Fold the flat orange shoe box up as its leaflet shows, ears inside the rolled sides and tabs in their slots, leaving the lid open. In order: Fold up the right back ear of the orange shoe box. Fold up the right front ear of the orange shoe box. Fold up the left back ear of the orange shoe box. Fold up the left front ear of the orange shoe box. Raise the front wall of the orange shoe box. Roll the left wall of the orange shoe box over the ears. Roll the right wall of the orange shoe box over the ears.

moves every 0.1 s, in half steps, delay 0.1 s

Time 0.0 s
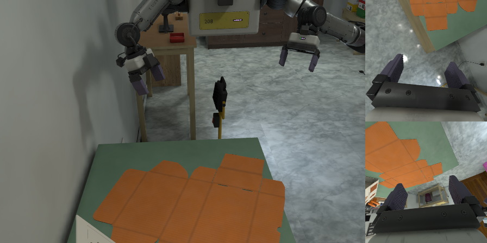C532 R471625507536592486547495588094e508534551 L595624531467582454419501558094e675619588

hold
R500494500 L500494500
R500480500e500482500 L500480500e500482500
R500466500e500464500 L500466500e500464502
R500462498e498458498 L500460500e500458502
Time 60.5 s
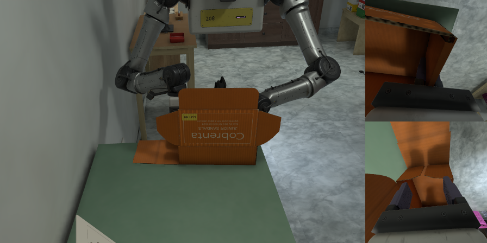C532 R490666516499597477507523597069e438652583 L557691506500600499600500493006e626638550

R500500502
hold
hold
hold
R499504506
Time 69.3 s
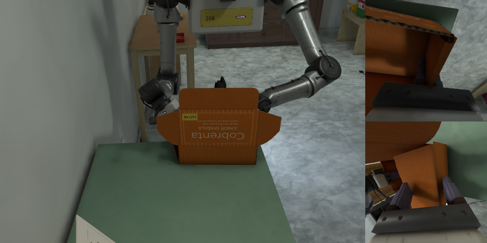C532 R494674510553580471418557506070e478667600 L557691506500600499600500493006e627637549

R522508501511494537500
R514512503513494537496
R504512503513496537500
R499514504513496537491
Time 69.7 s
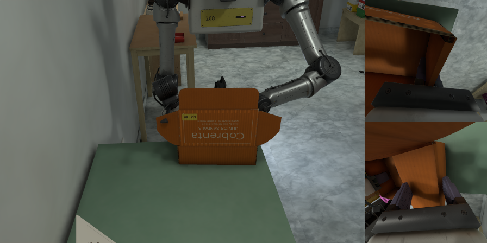C532 R497676510531593480406533507066e476666594 L557691506500600499600500493006e627637549

R497516504513498537500
R495518503513498535491
R491522504513498533500
R491528504514498531485
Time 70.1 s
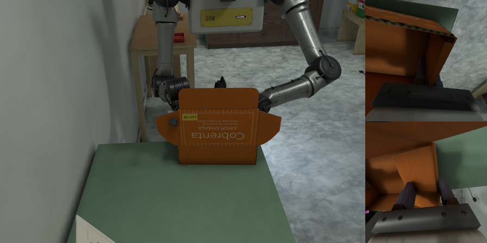C532 R496679510507599489401508507052e474665589 L557691506500600499600500493006e627637549

R487536505513500527500
R485540505512500523484
R489542504511500517500
R495540503510502512490
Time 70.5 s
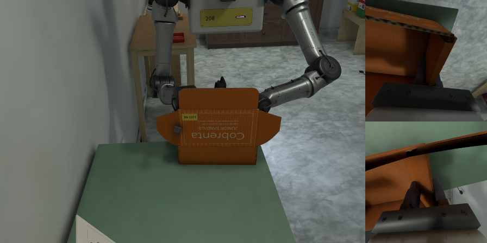C532 R493685510489599498401489507029e472663586 L557691506501600499600499493006e627637549

R495528505507500508500
R499514506504500503490
R497508505
R495506505
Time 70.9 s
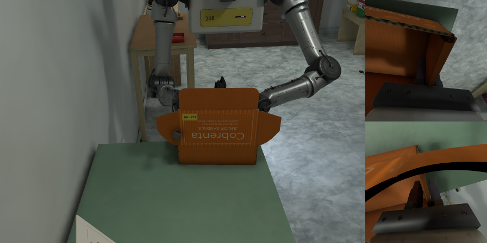C532 R491688510486599501401486507017e472663585 L557691506501600499600499493006e627637549

R491506506499500504500
R487508505501500506500
R489508506
R491508504
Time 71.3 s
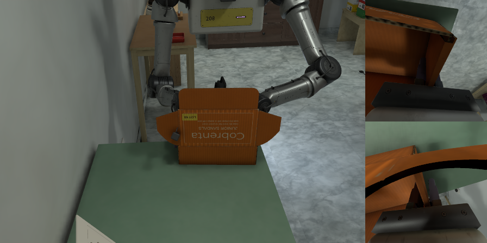C532 R490689511484599501401484507016e470663585 L557691506500600499600500493006e627638549

hold
hold
hold
R497500504500500500500 L497502504
hold
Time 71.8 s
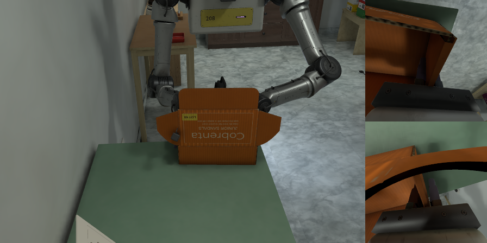C532 R490689511484599501401484507016e470663585 L557691506500600499600500493006e627638549

hold
hold
hold
R498502500 L504510503
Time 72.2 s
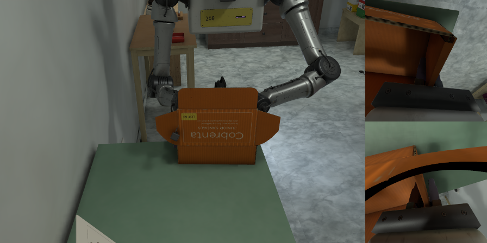C532 R489689511484599501401484507015e470663585 L557691506500600499600500493006e626638549

R495506497500500502500 L505518507
R496512499 L507520508
R497516504
R496518507
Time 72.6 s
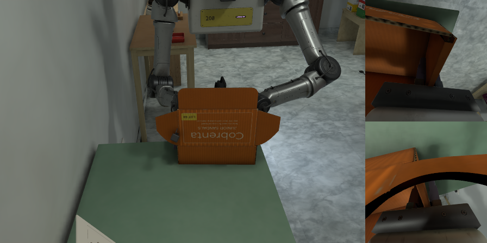C532 R489690510484599501402484507015e470663585 L557691506500600499600500493006e627638549

R498522510500500500493
R502522511500500492500 L507520508502500500500
R506522509499500484500
R510520510499500477500
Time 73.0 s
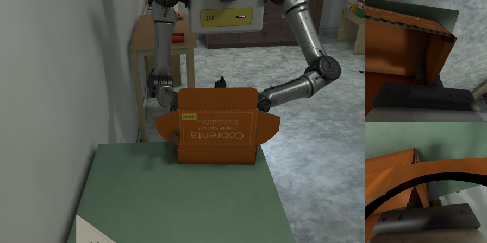C532 R490691510490599501401490507011e471664587 L557691506500600499600500493006e627638549

R512520511498500479500
R510522510499500485500
hold
hold
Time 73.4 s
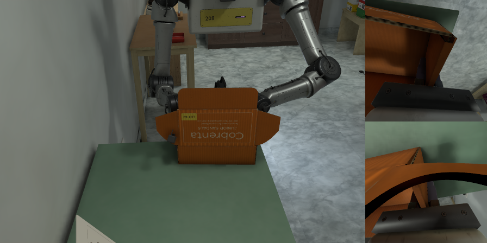C532 R490691510499600500400499507009e471664588 L557691506500600499600500493006e627638550

R506518511500500498530 L507516508502500500534
R506514511 L507512508
R506510511 L507508508
R506506509 L507504508
R504502509 L505500507
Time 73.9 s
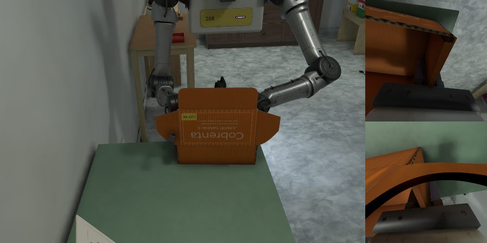C532 R491690510500600500400500507027e471664588 L557690506500600500600500493018e627638549

R503496507 L505494505
R502478502 L502476498500500500500
R499452496498500500530 L502452492498500500534
R499418494492500500500e453484472 L499420496492500500500
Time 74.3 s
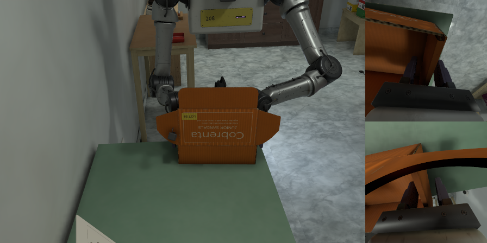C532 R491686511500600500400500507048e471664587 L558686507500600500600500493049e628636548

R499398504484500501540e385464462 L503402507484500501540
R495400523475500503537e363456473 L502400521473500503536
R493412535467500503500e382458496 L504412531467500503500
R499428545461498502500e420476522 L510426541461500502500
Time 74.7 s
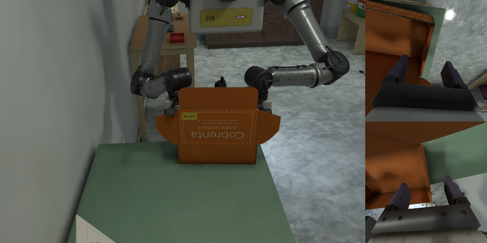C532 R490666514498598482400499507084e449657582 L558666510498599483600500493085e635632548

R499438545459498502500e444488542 L513438544457500501500
R497452544457500501500e458496555 L511452543456500503500
R494462538459500502500 L508462539458500504500
R497480526473500501500 L505478524473500503500
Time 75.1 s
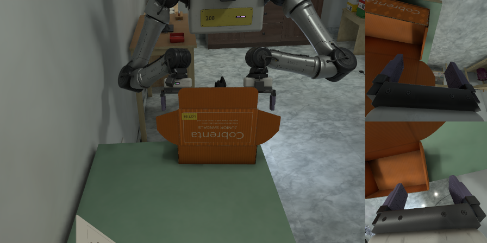C532 R490655523496589454400500507094e439655592 L561655518496589454600501493094e642631551

L502492509490500500500
R500500498
hold
hold
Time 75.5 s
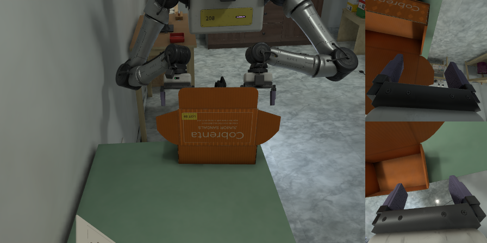C532 R490654524496587450400500507094e438654594 L561654519496587450600500493094e642631552

hold
R500502498 L500504500
L500504500
R500502498
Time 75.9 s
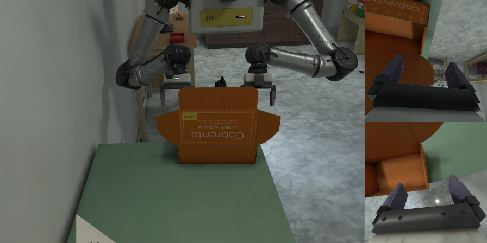C532 R490654524496587450400500507094e438655594 L561654519496587450600500493094e642632552

hold
hold
hold
hold
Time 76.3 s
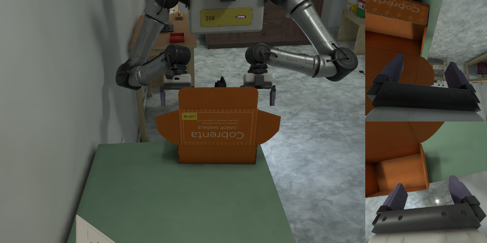C532 R490654524496587450400500507094e438655594 L561654519496587450600500493094e642632552

hold
hold
hold
hold
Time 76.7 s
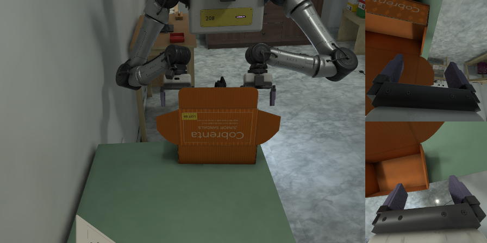C532 R490654524496587450400500507094e438655594 L561654519496587450600500493094e642632552

done
